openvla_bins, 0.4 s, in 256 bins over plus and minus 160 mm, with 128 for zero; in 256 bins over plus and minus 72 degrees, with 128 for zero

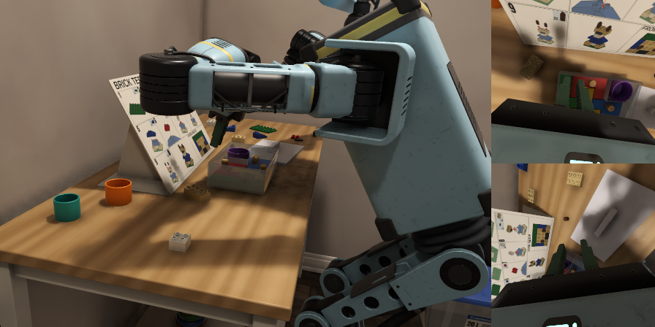R 77 -195 1292, -50 79 36, 83 31 47, 29. L -75 -58 1038, -31 85 43, 32 -34 89, 13. Base. Camera 395, 7 -95 -32

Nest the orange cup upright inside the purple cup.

128 128 128 128 128 128 66 90 141 58 149 75 103 30 128 128 128
